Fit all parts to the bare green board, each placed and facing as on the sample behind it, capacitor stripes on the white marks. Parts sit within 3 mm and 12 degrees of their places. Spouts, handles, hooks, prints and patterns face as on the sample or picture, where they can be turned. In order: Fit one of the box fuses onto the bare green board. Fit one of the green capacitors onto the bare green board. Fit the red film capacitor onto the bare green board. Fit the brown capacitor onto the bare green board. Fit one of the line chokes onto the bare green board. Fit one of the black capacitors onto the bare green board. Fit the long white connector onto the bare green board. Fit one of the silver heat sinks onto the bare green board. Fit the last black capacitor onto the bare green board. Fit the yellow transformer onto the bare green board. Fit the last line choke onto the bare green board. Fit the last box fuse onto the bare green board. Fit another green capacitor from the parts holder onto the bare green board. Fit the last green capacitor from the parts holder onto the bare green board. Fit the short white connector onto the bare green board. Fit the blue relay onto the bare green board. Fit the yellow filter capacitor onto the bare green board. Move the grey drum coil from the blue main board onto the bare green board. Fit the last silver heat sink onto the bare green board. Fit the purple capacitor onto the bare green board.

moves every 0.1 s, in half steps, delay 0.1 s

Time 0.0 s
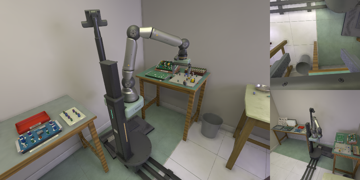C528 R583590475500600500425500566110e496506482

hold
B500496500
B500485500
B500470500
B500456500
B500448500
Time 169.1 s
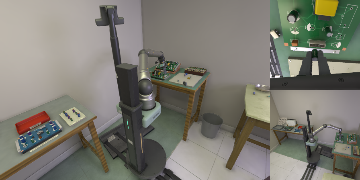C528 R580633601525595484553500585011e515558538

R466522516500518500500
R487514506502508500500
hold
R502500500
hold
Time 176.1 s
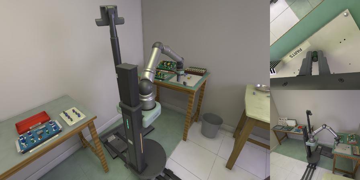C528 R610644562499600497473503596011e545541520

R496488507485500493500
R496490507485498493500
R496490509485498495500
R496490509489500496500
R496490509493500496500
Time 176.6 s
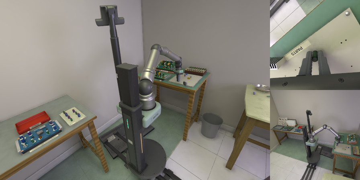C528 R611644562503599483473517595012e542546525

hold
R494492509
hold
hold
R494490509
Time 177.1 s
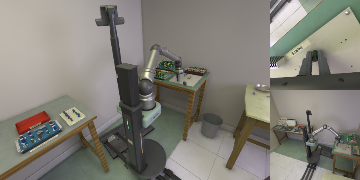C528 R611644562504598482474519595012e542547526

hold
hold
R492488509
hold
R492486509
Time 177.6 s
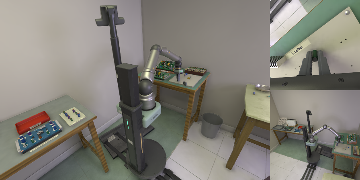C528 R611644562504598481474519595011e541547526

R492486509498498500500
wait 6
R492486509
hold
hold
hold
hold
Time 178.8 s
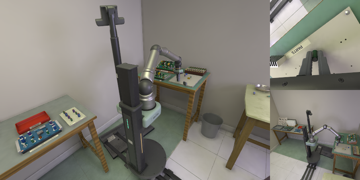C528 R611643562504598480473520594011e541547526

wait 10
R492486509
hold
hold
hold
hold
hold
hold
R493486507
hold
hold
hold
hold
hold
hold
hold
hold
R493486507
hold
hold
hold
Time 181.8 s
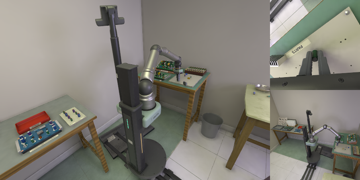C528 R611643562505598480473521594011e541547526

R493484507
hold
hold
hold
hold
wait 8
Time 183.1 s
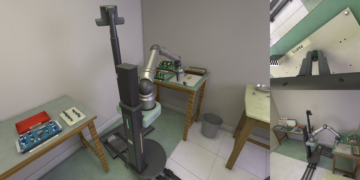C528 R611641563505598480473520594011e541547526

R498504500
hold
hold
hold
hold
R491490504502502498500
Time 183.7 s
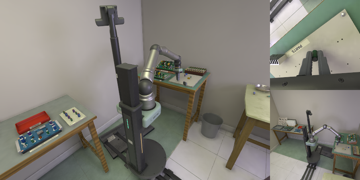C528 R610641563505598481473520594011e541547526

R481480515
R457468534507506497500
R435462552511510494500
R416462563514512493500
R411470570514512493500e431480501
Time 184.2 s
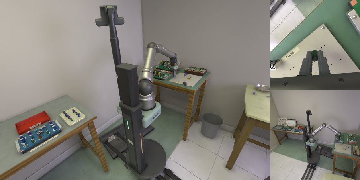C528 R598633572507599487479514597011e533542525

R410486572514512493500
R408502572514512493500
R416518567514510491500
R425528559512510492500
R449530541507506495500
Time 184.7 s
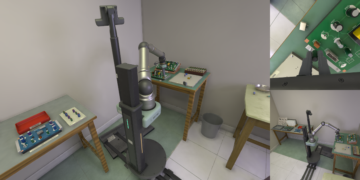C528 R574633592515599499491503600011e516539526

R475524524505502497500
R490512508
hold
hold
hold
hold
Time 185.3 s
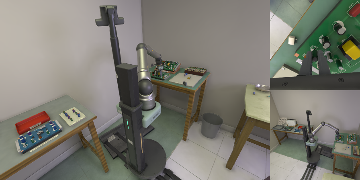C528 R569637596517599501493500600011e511542529

R502506500
R502512500
R500512500
R500510500
R500510500
R500510500
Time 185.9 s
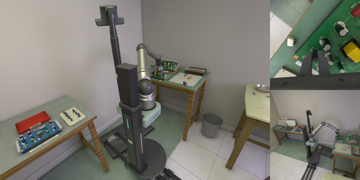C528 R569640596517599501493500600011e511543529

R500506500
hold
hold
R500500500500500500510
R500500500500500500508
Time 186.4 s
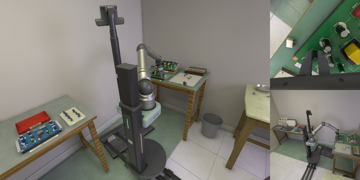C528 R569641596517599501493500600012e511544530

hold
hold
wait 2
R500484500
R500466500
R500458500
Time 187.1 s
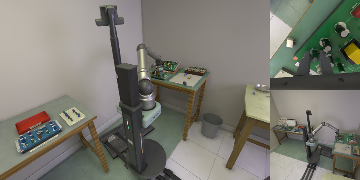C528 R569640596517599501493500600019e511543529

R500464500
R500480500
hold
hold
B500501500
B500507500
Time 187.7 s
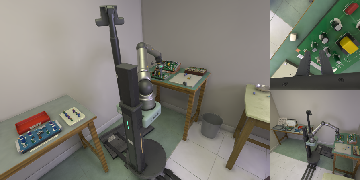C528 R569633596517599501493500600019e511540527

B500519500
B500534500
R498500502 B500546500
B500553500
B500557500
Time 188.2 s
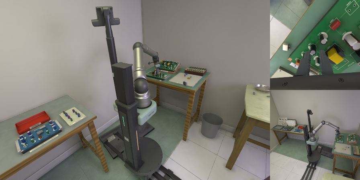C528 R559633605517599501493500600019e501540536

B500559500
B500557500
B500550500
B500541500
B500529500
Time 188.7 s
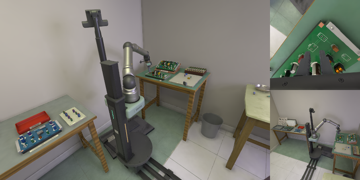C528 R535633626517599501493500600019e477540557

B500516500
hold
hold
hold
hold
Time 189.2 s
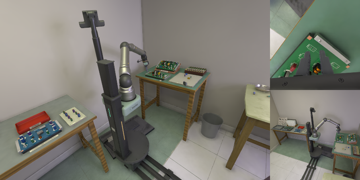C528 R529633632517599501493500600019e471540563

hold
hold
R505500493500496498500
R512502482501488496500
R528504459502470490500
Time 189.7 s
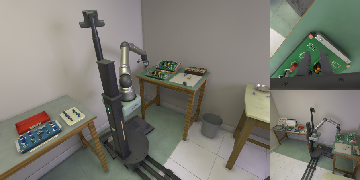C528 R530633631518598502490500600019e471540562

R545508436503454486500
R557512419505444483500
R562516414508438481511
R560518414509438483500
R557516419511442486500e580456424
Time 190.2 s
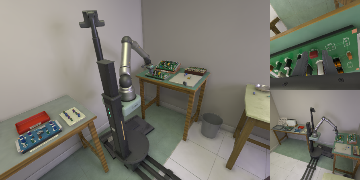C528 R544636611527594519444500583030e478527549

R546512434510452490500e576470433
R534510452508464491500e566482444
R528510461507472493500e566488446
R526508462507474495500e571492441
R528506463507472495500e574498433
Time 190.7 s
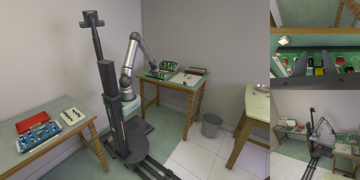C528 R554639595525590537417500556030e498519531

R528508463507472497500e577504430
R526508462507474497500e576508425
R525508464509474498500e572514422
R525506466509474498500
R522506472507478497500
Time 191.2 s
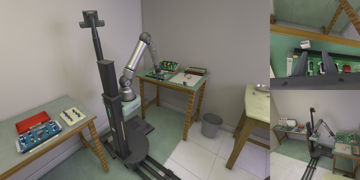C528 R561642585517586548406500533030e518520511

R516504479504486499500
R508504489502492498500
R503502496
hold
hold
